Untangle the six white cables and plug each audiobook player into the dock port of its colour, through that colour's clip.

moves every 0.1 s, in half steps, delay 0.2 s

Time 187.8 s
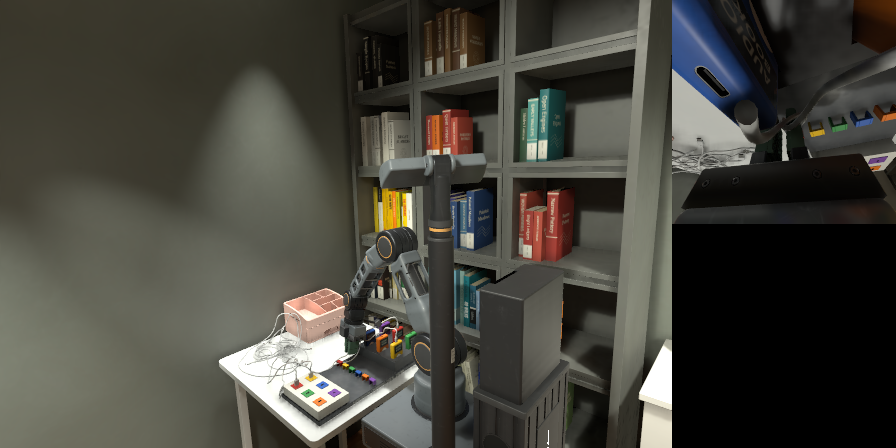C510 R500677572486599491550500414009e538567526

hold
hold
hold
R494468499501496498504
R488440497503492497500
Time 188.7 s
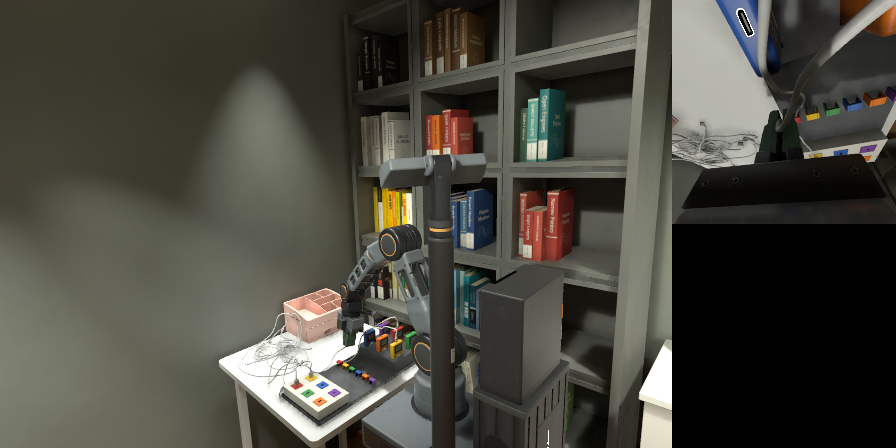C510 R498668570489599494556501417003e540564520

R503516435513470486500
R502534448512472488500
R505544469506482492500
R512544488501490498500
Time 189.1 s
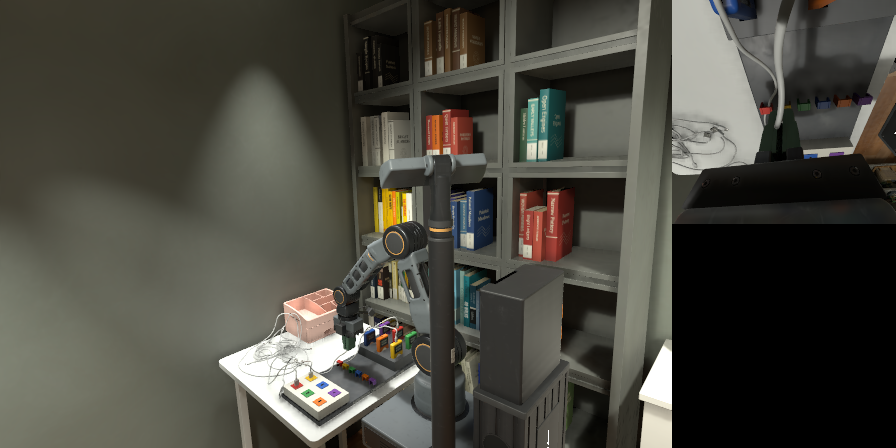C510 R499668557501600502573501432003e541561510

R518538508497492501500
R523526522497492503500
R516514518
R507504508
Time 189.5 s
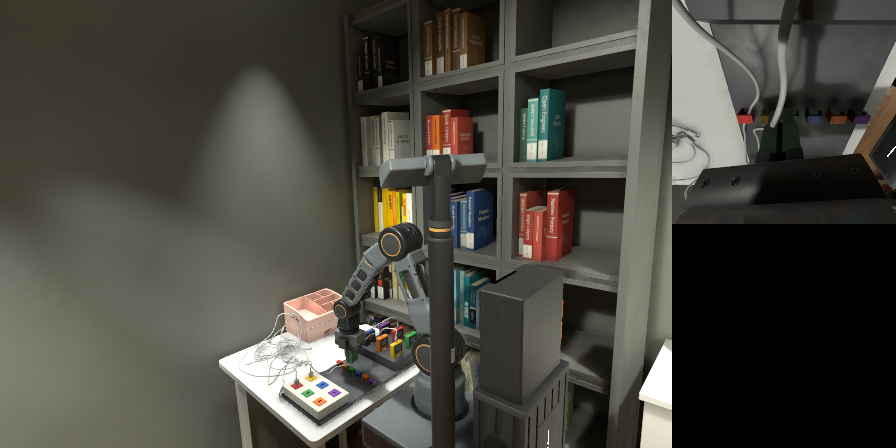C510 R501676555503600504579500438003e538562513

hold
hold
R488492479503504499500
R475486458505506498500
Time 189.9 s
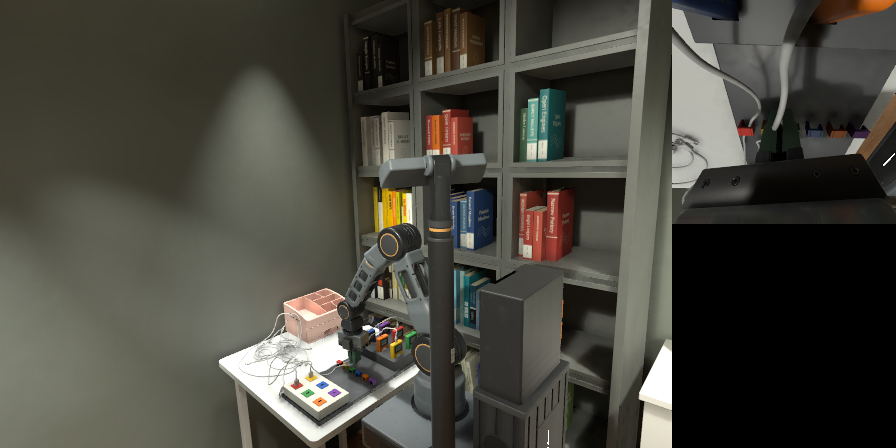C510 R503677557502600503580500440003e538563515

R471490443503506497500
R475500444501502498500
R481506447
R487508457500498500500
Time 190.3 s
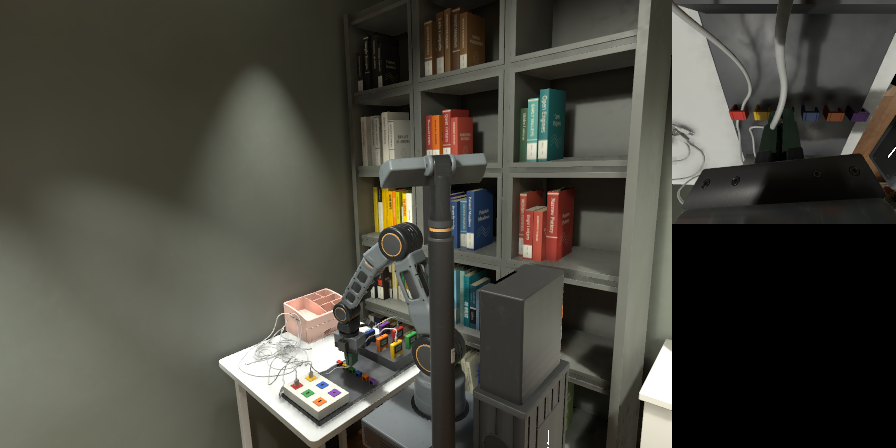C510 R499676550504600505578500437003e538561510

R501510487499494502500
R515508520497490501500
R522504539497490501500
R518502542497490503500
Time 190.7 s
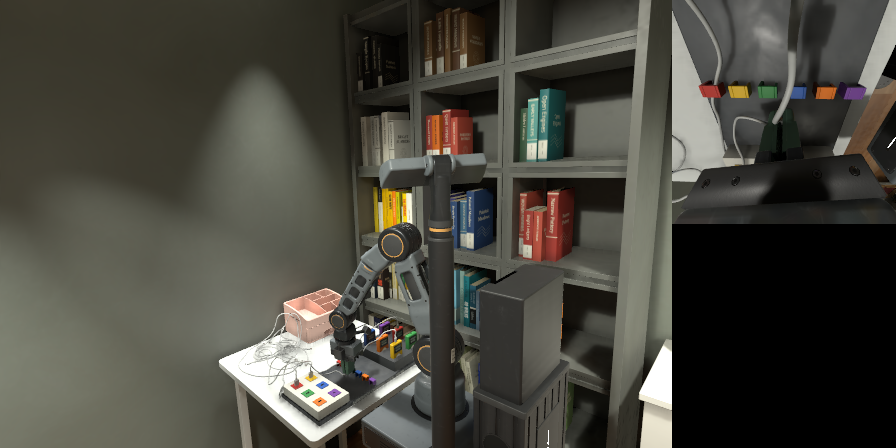C510 R497677543503600505580500439003e538561508

R516502541497492503500
R515502540497494501500
R514500537
R513500533
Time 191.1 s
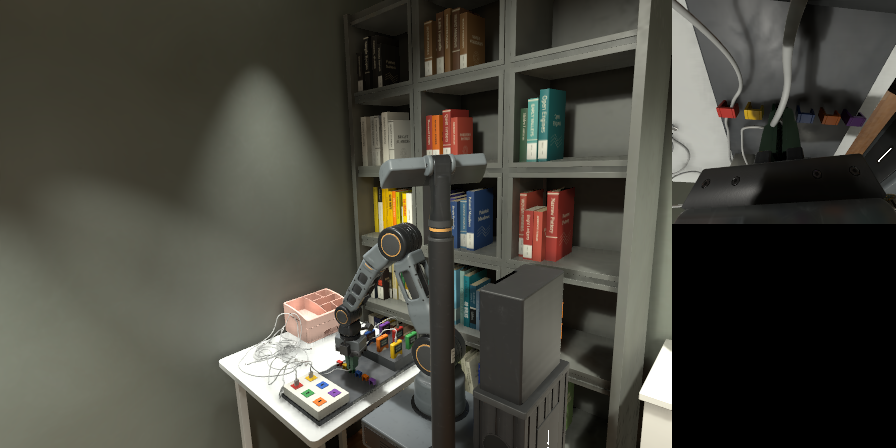C510 R501678550502600503583500444003e538562512

R510500522
hold
hold
hold
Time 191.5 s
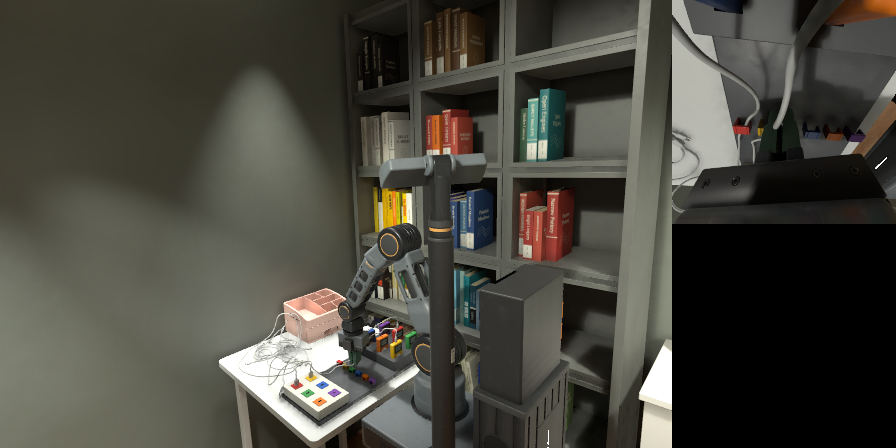C510 R503678557502600502584500445003e538563515

R510498498500508500500
R521498499500516500500
R526500501500520500500
R524502505500520500500
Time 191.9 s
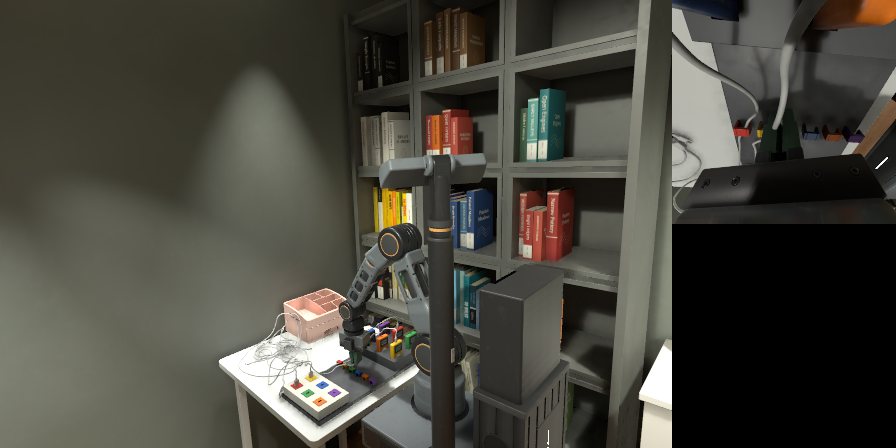C510 R505678557502600502582500442003e539563515

R525504507500520500500
R523504508500518500500
R515504507
hold
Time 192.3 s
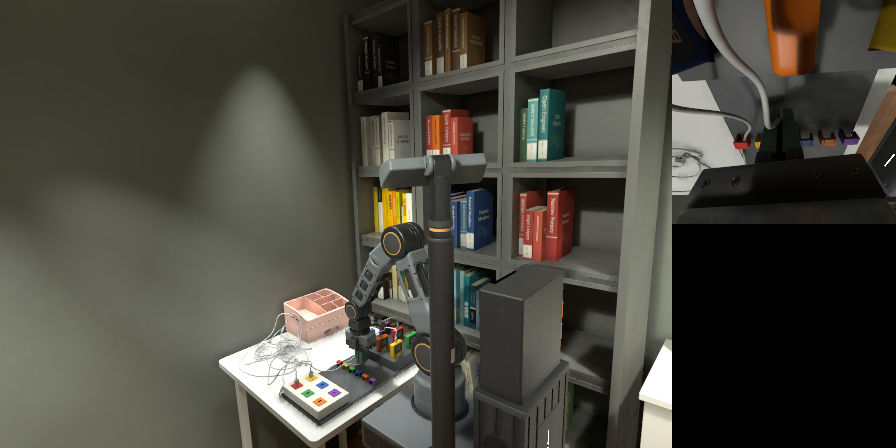C510 R510678558502600502573500431003e541562515

hold
hold
R508500493
R515500483
R519502478
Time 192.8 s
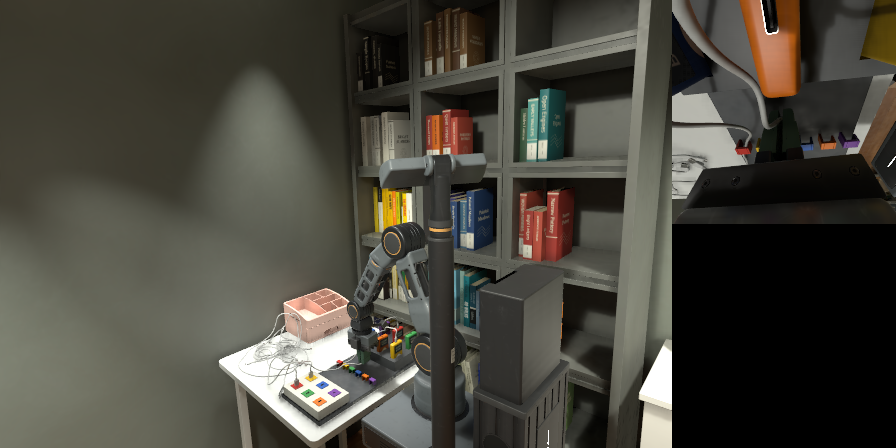C510 R511679558502600502571500429003e541562515

R518506480
R515512483
R510514487
R506510492
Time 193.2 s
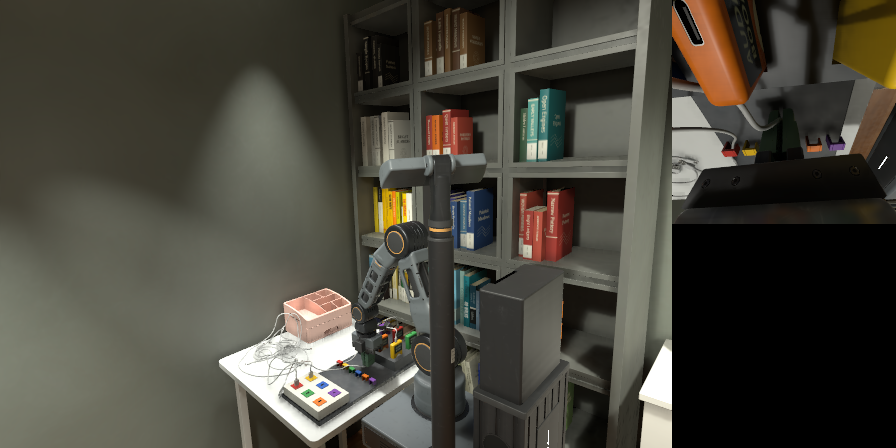C510 R515680554502600502571500429003e543561513

hold
hold
hold
R499502502
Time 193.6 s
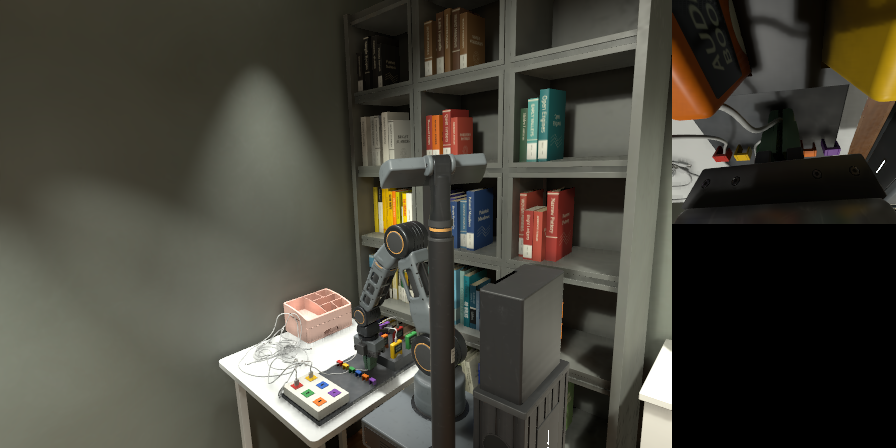C510 R516681553502600502571500429003e543561513

R491508505500494500500
R484512510500490500500
R479510512499488502500
R478506510499488502500
R479504508500490500500
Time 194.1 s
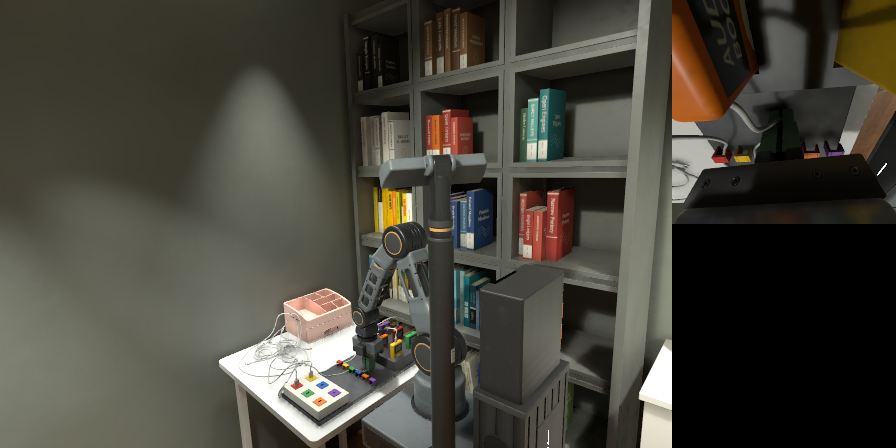C510 R514683554502600502574500433003e541563516

R478502510500492500500
R478502510500492500500
R478500510500492500500
R479500508500492500500
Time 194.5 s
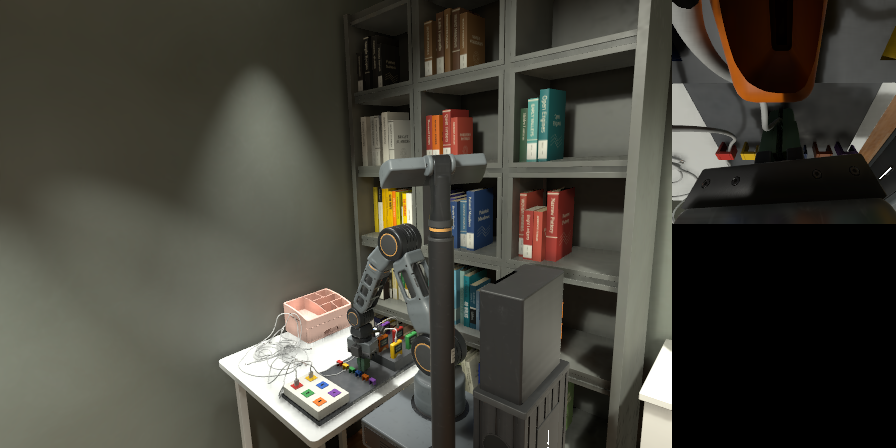C510 R510684555502600502578500437003e539564517

R479500508500494500500
R487502505500496500500
R494500504
hold
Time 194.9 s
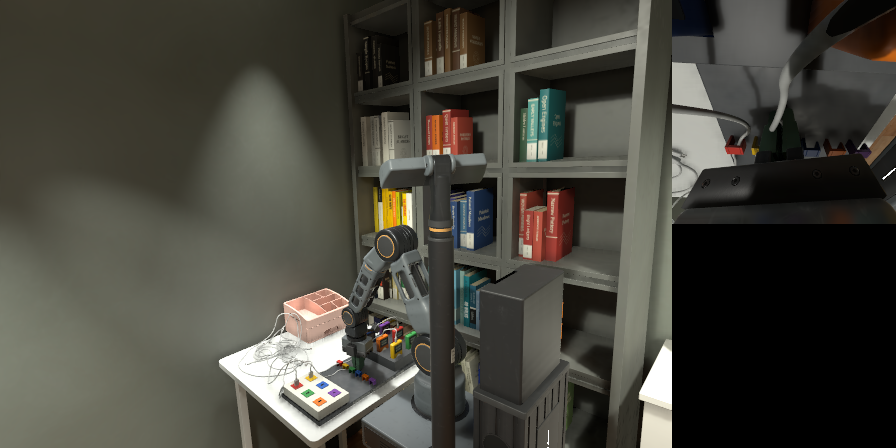C510 R505684557502600502581500442003e536565519

hold
hold
R497502503500504500500
R493500506500508500500
R490500507500510500500
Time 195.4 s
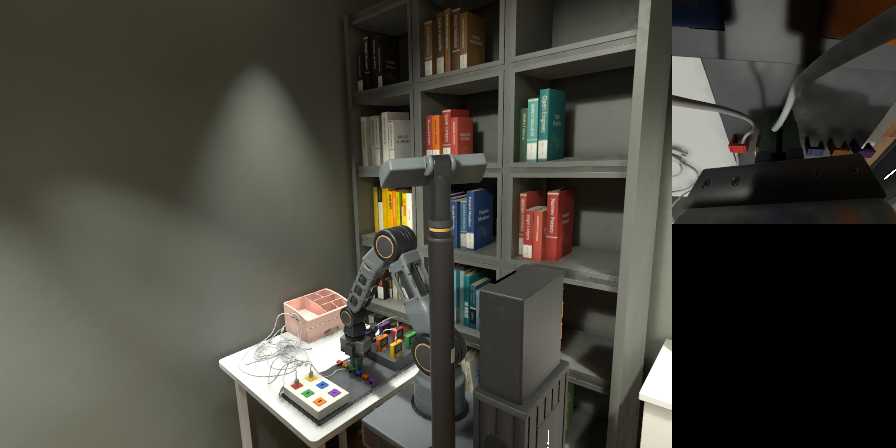C510 R504684558501600502582500442003e536565519

R490500507500510500500
R490500508500512500500
R491500509500512500500
R492500507500514500500
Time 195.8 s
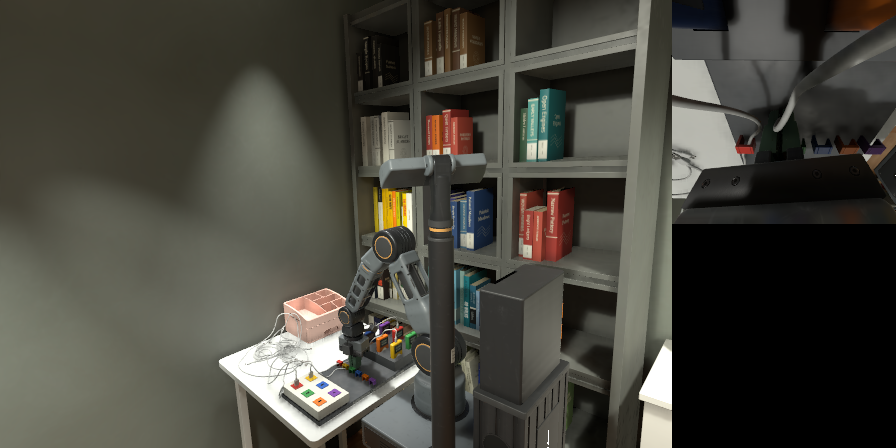C510 R503684559502600502578500437003e535566520

R492500507502514501500
hold
hold
hold
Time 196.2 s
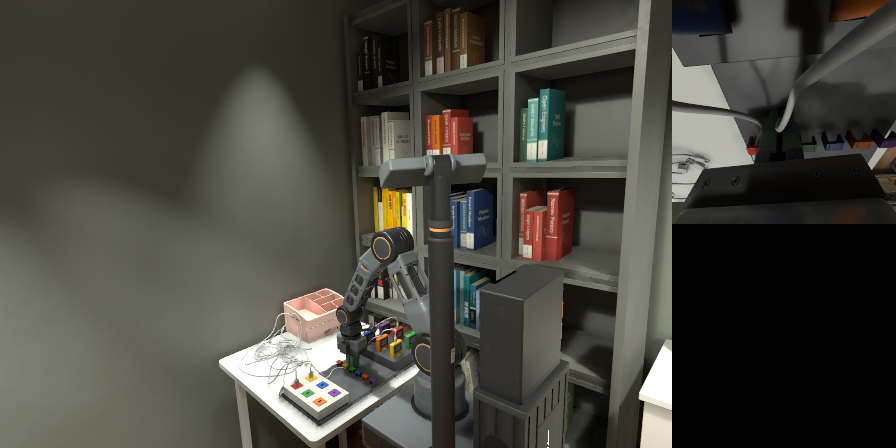C510 R501684560502600502571500430003e534566521

hold
R498500504500504500500
R494500508500508500500
R493500510500510500500
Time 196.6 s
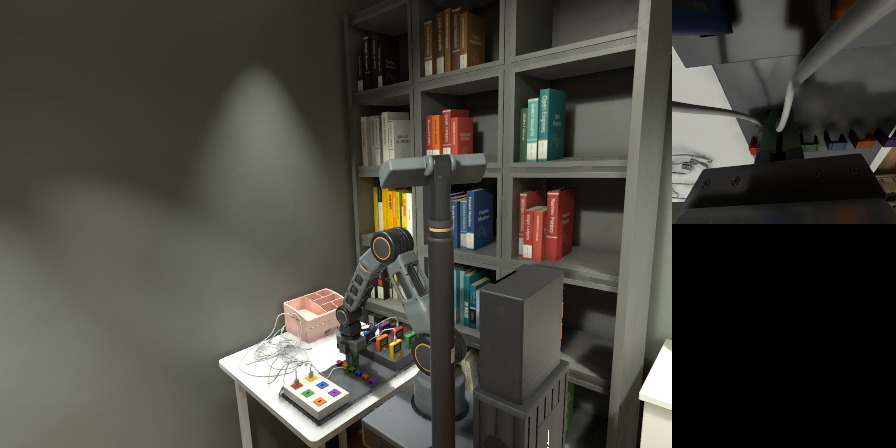C510 R501684561502600502571500429003e534566521

R491500509500510500500
hold
hold
hold
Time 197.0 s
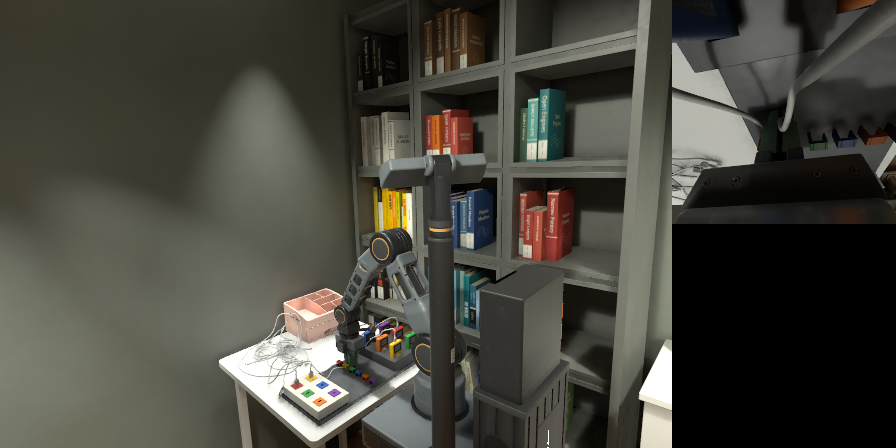C510 R499684562502600502566500425003e533567522

R500500500500500500514
hold
hold
hold
hold
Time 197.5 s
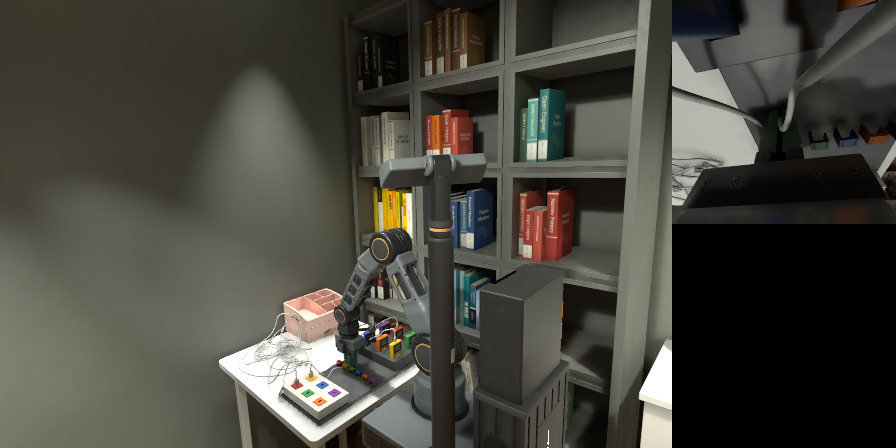C510 R499684562502600502565500424004e533567522

hold
hold
hold
R500494500
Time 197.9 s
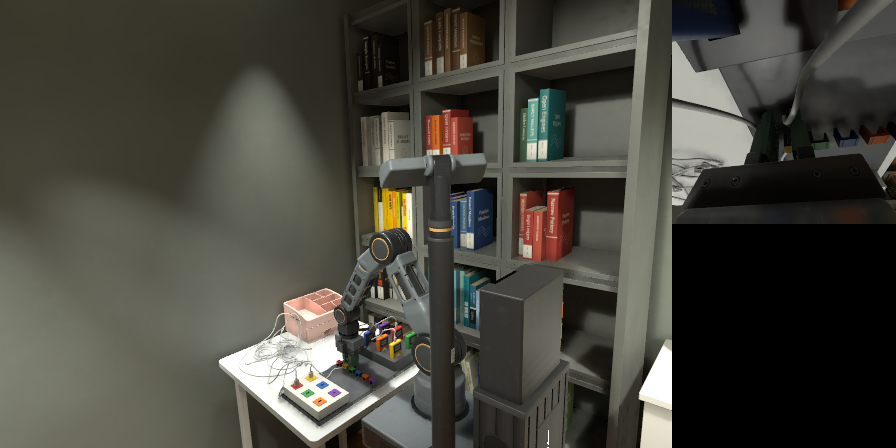C510 R499684562502600502565500424017e533567522

R496462498
R494426495
R484406488
R474406484500498500500
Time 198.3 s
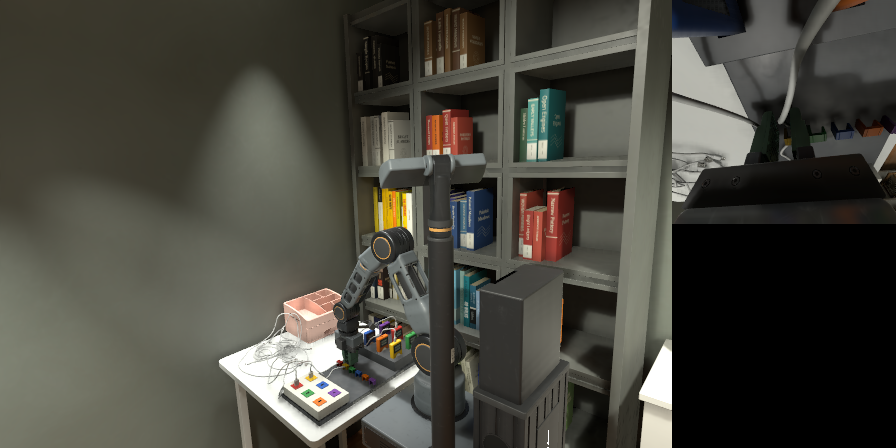C510 R499679562502600502566500424017e534566520

R463410489498482499500
R455418497498462499500
R449436505500434500500
R447456509499414502500
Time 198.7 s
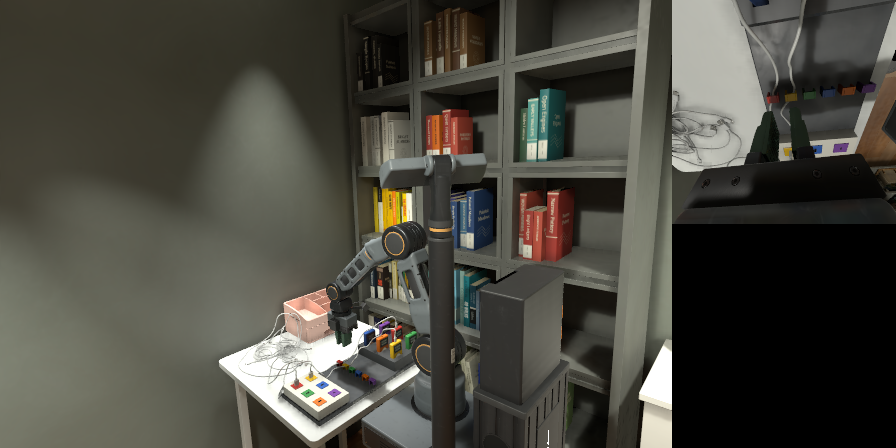C510 R492657560502600502575500434017e541560509

R440478510498402499500
R431492510498400499500
R428500508500400500500
R428500508499400502500
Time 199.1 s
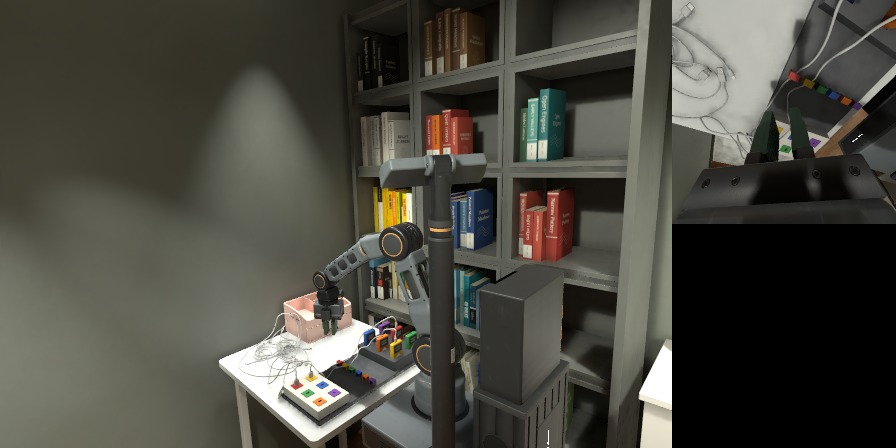C510 R481651561501600502599500485017e538561510

R427500510499400502500
R427502510500400500500
R430502509500402500500
R432504508500400500500
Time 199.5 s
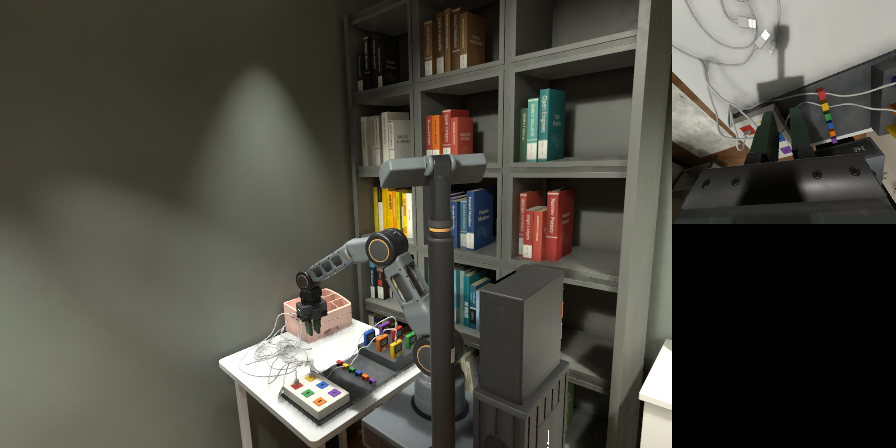C510 R466651563499600501585500553017e529566515

R444520507500400500500
R455538506500402500500
R470554504500400500500
R479564503500400500500
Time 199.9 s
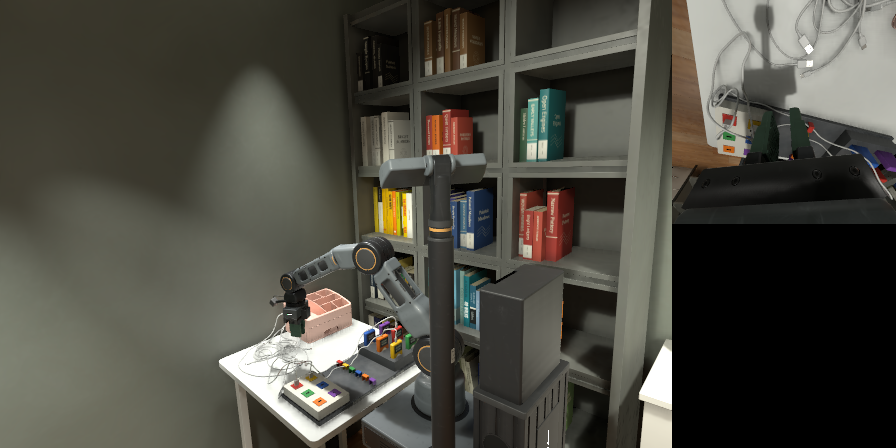C510 R453654564499600500528500596017e520572519

R483570503500400500500
R483570503500404500500
R484568501502420501500
R484566501502440501500
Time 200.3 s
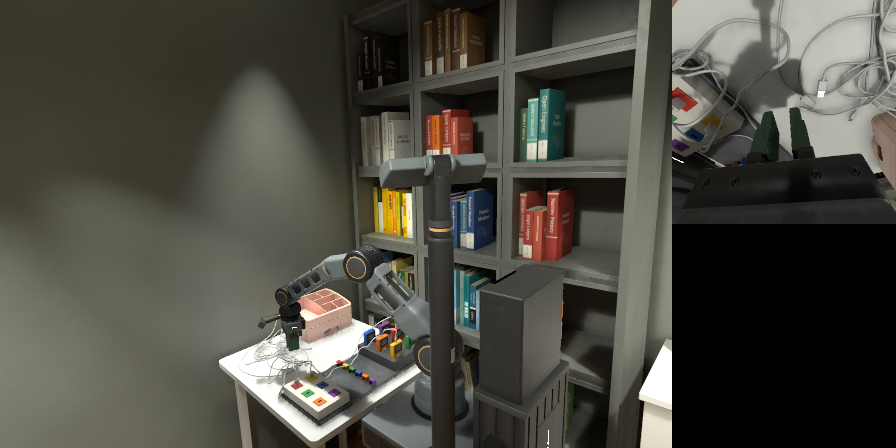C510 R448667565500600499459501591017e513579523

R486552502500466500500
R490534502
R496516500
hold
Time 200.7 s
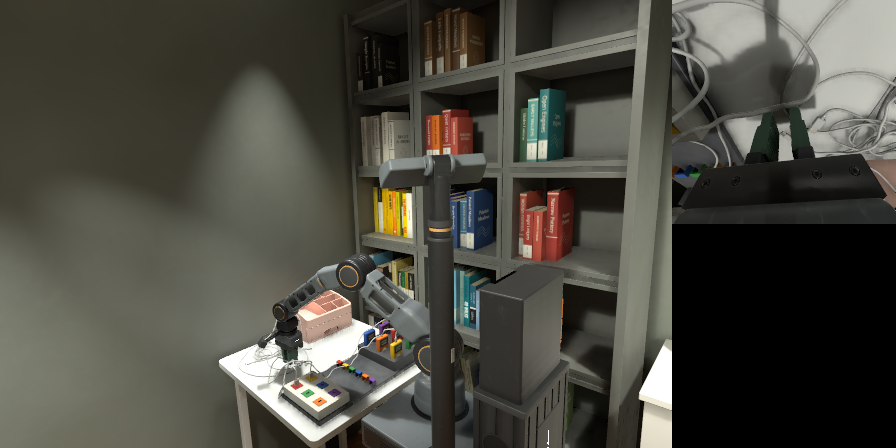C510 R445680565500600499429500570017e507586525

R500500500
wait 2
R503516499
R504534495
R503540497
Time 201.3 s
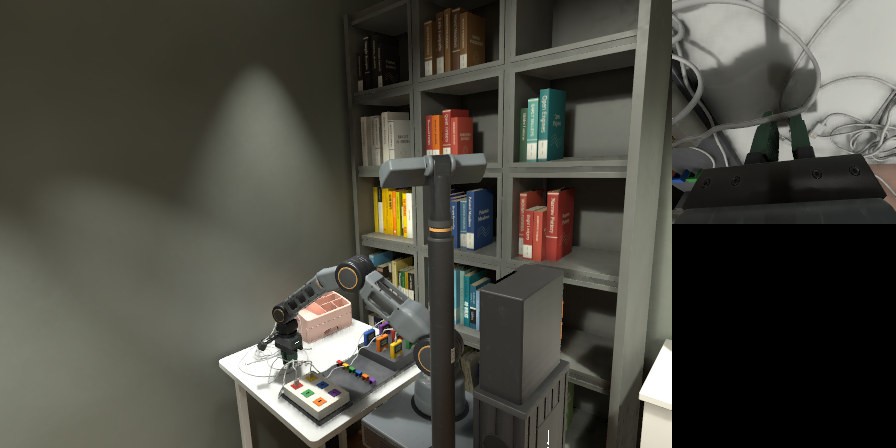C510 R445681565500600499429500570017e506588526

R501530498
R500516500
hold
hold
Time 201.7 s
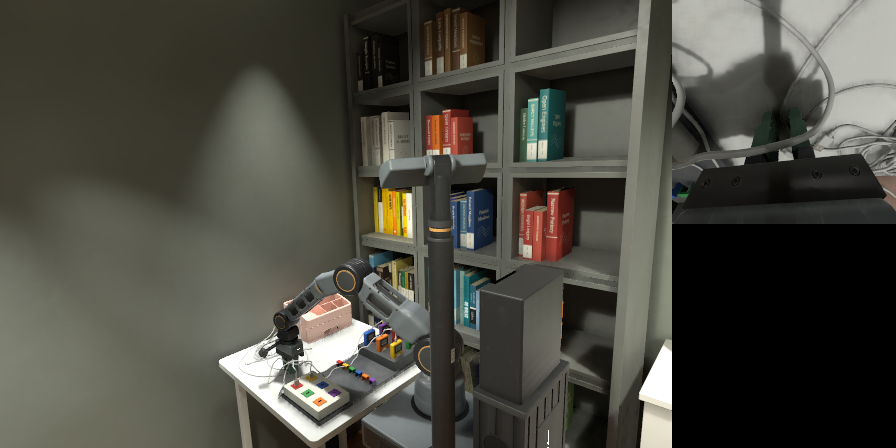C510 R445688565500600499429500570017e505590527

R500504500500500500493
hold
R501504498500500500493
hold
hold
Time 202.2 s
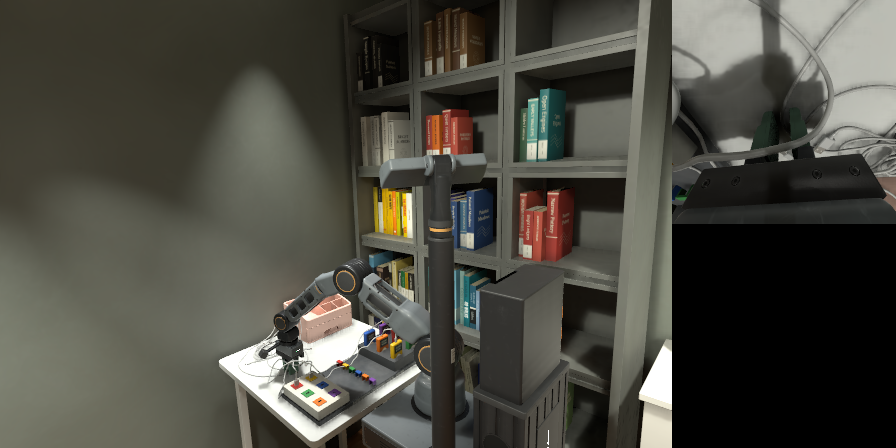C510 R445688565500600500429500570017e505591527

R501502498498500499496
hold
R503504499498500499497
hold
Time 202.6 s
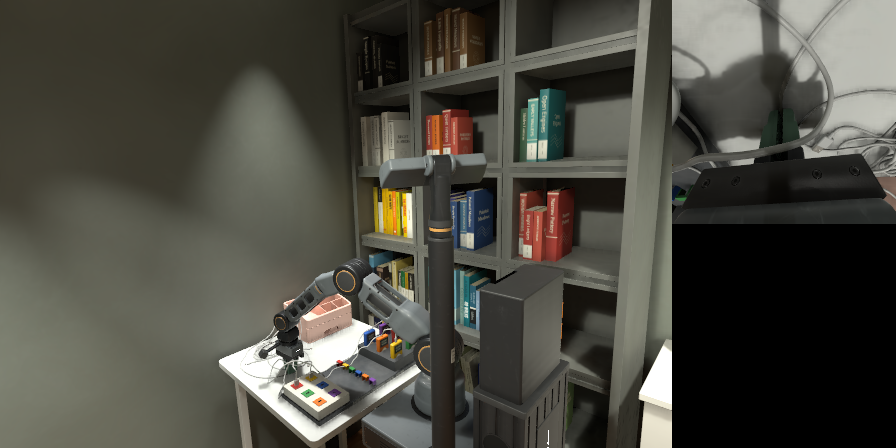C510 R445688565499600500429499570004e505590527

hold
hold
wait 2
R489458519500502500500
R478412538500504500500
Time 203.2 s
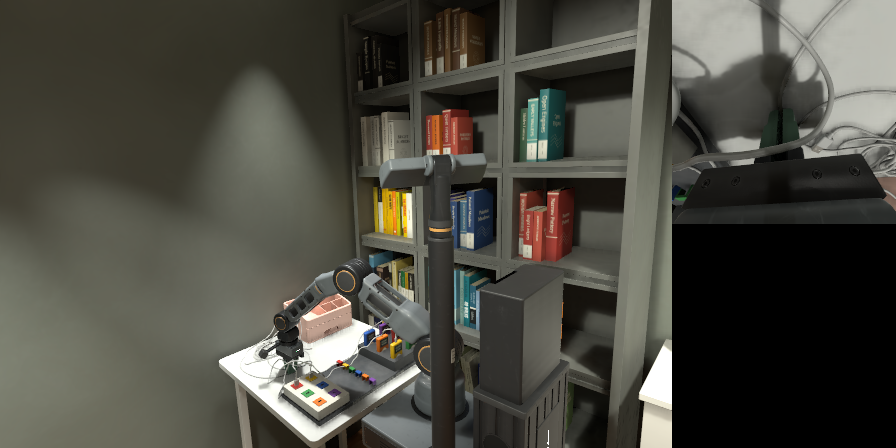C510 R445688565499600500429500570003e505590527

R474382547500506500500
R475380544
R476380537500504500500
R478380534
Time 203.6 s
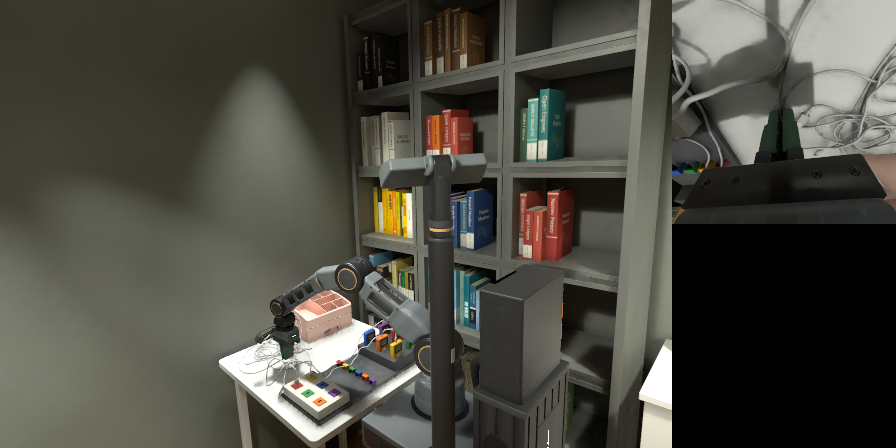C510 R442674571499600500430500572003e506589527

R479380530500502500500
R479378530503502503500
R478376527509502513500
R478376527516502523500
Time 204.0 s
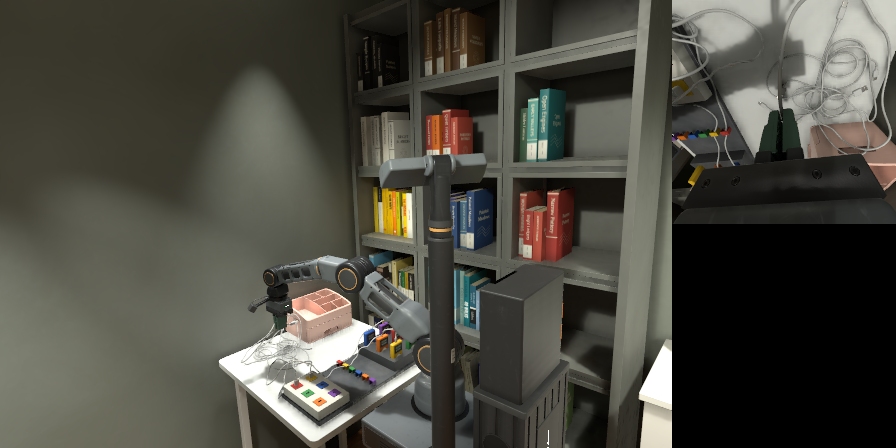C510 R437645578499600500432499573003e506591530

R477374525523502531500
R477374525526502534500
R477372520529500538500
R480374519528500539500
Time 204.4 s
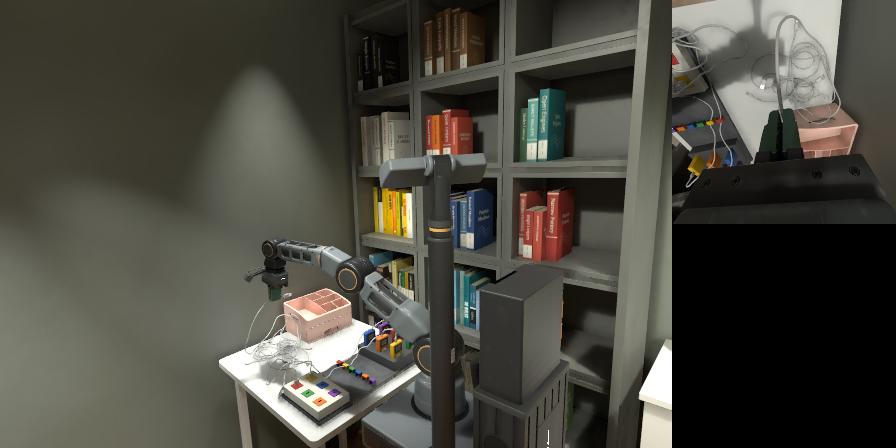C510 R433623583485598510434482573003e507589529

R483380514527500537500
R487396509524500533500
R490432507517500521500
R497468503
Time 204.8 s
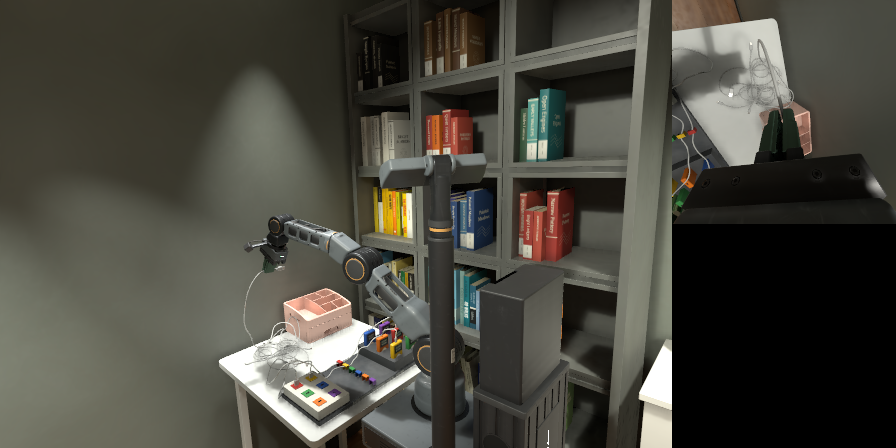C510 R429597587460587529443452567003e513581525

hold
hold
R501500498
hold
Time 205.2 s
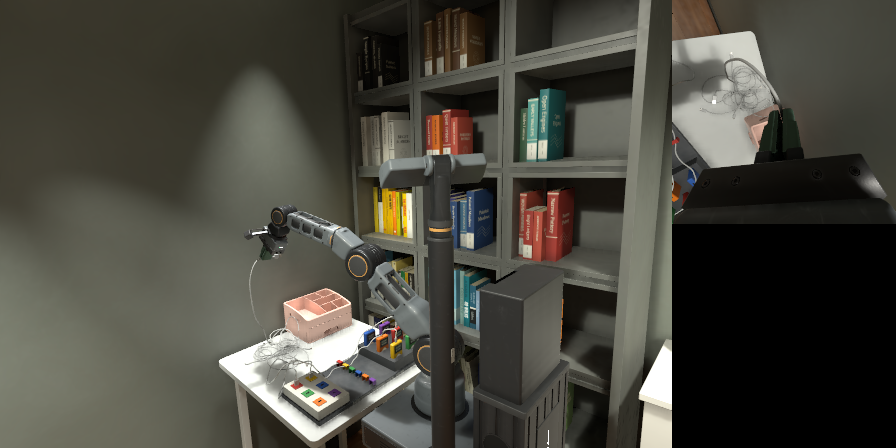C510 R427588588452581535448442563003e515579524

hold
hold
hold
hold
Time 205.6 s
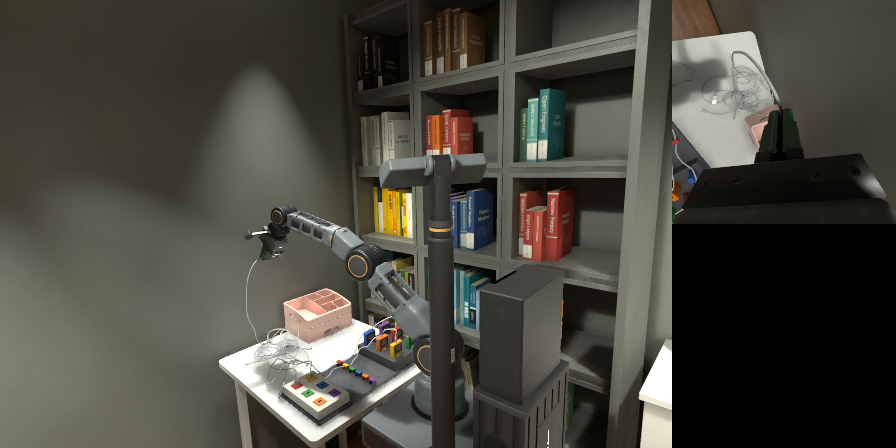C510 R427588588452581535448442563003e514579524

hold
hold
hold
R509454519514500513500
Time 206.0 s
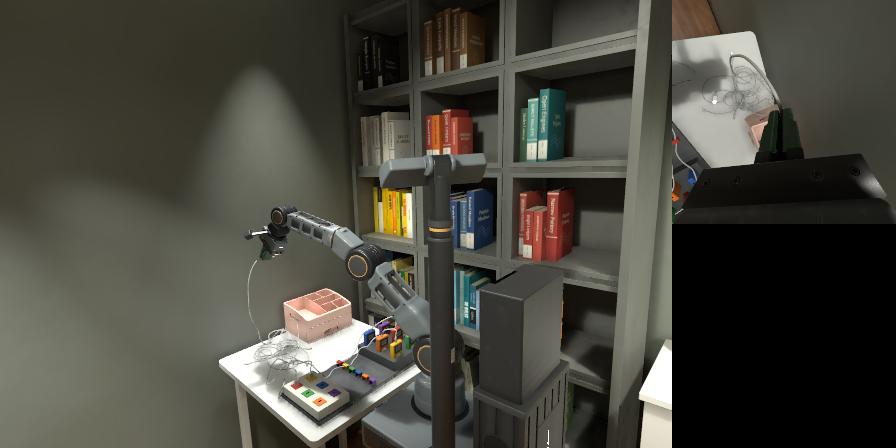C510 R427588588453581535448442563003e514579524

R517408539528498524500
R528380548537498530500
R528384548538500528500
R532386546538502527500
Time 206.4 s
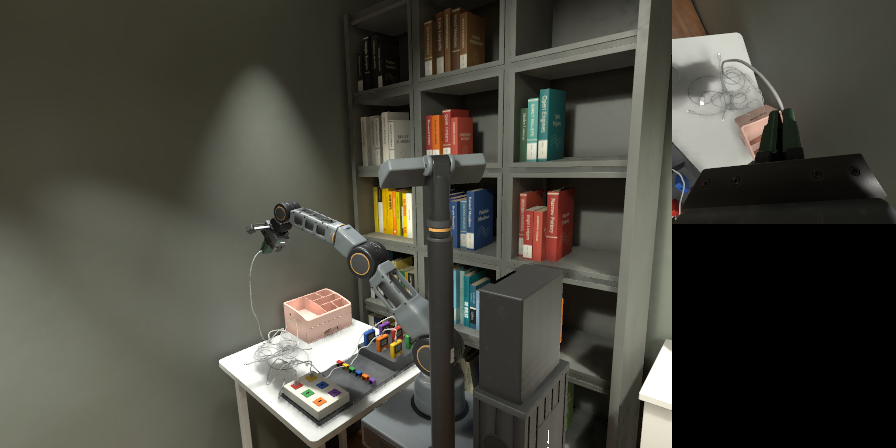C510 R429579591446573541453433557003e517576524

R537384544539502525500
R543386540539504525500
R547388537539506525500
R555390534537508526500
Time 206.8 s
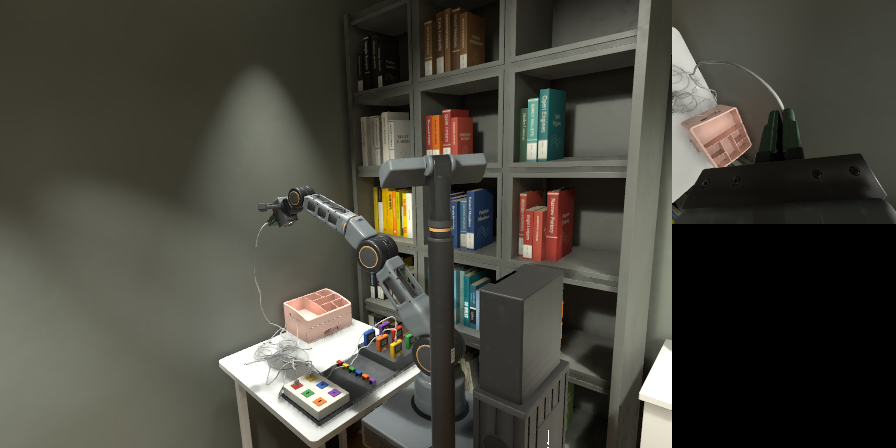C510 R435555601434548558468412536003e524572523

R557392533531510528500
R564394532530512530500
R567396531531514528500
R572398529535514529500
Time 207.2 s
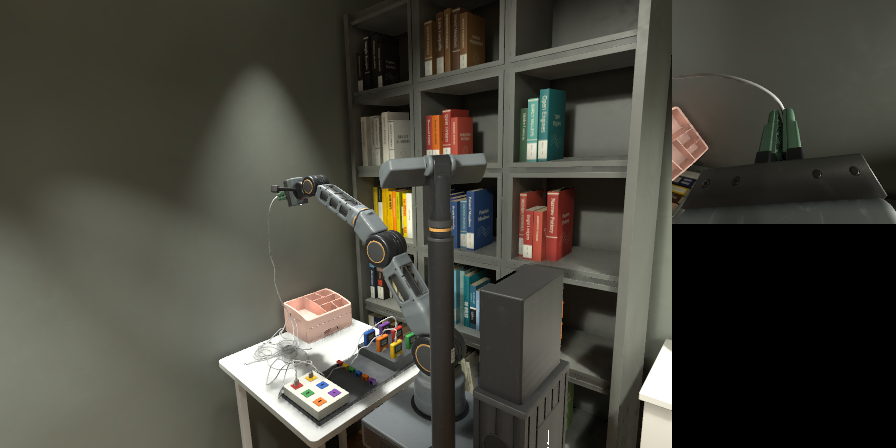C510 R448529609432515571490401511003e531568522

R577402529537514530500
R581406529536516528500
R582408527535516525500
R577418525532516521500
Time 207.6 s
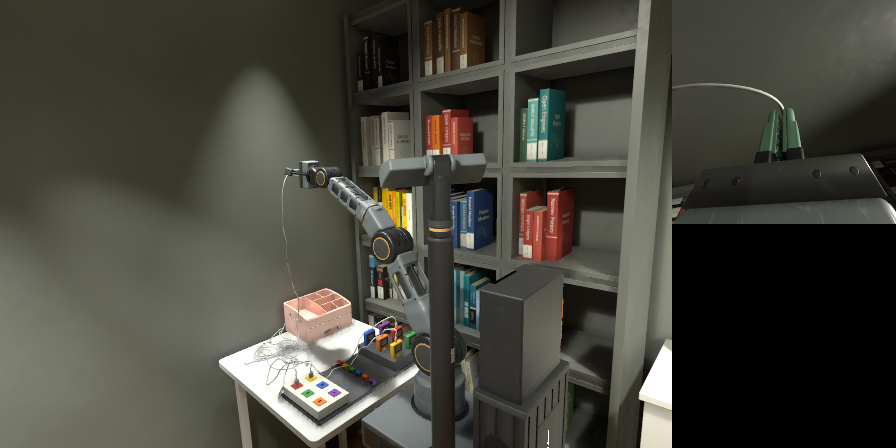C510 R461511615438487577508401490003e535567522

R571430522527514519500
R549454514516510512500
R523478508
hold
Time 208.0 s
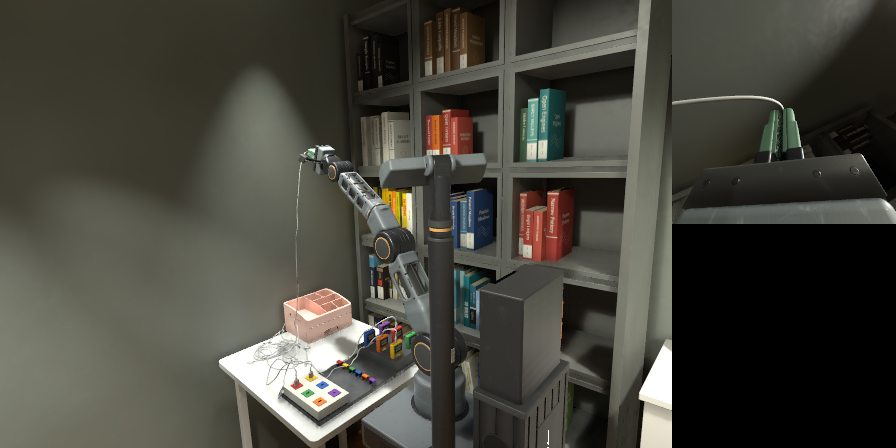C510 R477493620451461578521408467003e536569527

R502500501
hold
hold
hold
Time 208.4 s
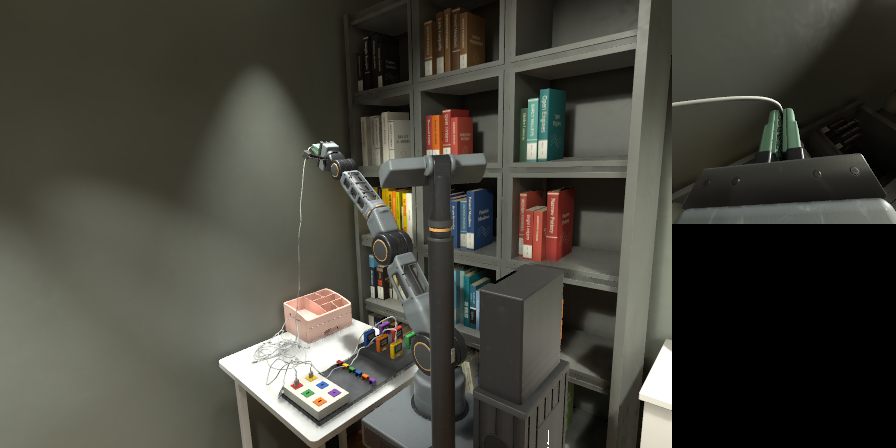C510 R480491621453458577523409464003e536571530

hold
hold
hold
hold
